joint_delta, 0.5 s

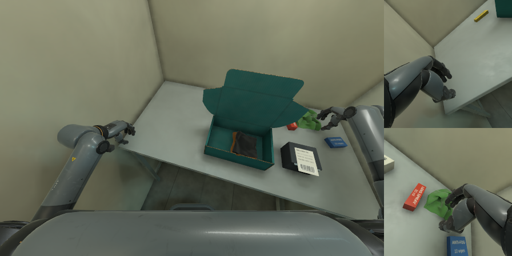R joints 0 60 12 80 56 -53 4, 525 -665 101, 8 -2 -100, 95 -30 8, 49, tips 16 14 123, 27 80 124, 6 80 125, -13 40 66. L joints -21 37 2 136 36 -66 4, 442 302 93, 9 -3 -100, -95 28 -10, 30, tips 17 -24 124, 26 -70 124, 6 -70 124, -15 -70 121. Torso joints 690. Base. Head 0 54. Camera 123 0 615, 58 0 -81, 0 -100 0

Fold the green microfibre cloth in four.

R600469419414380488638489t501506499i500498500m500496499r500500499 L497499500501499501499501t500499500i500501500m500500500r500501500 B500500500
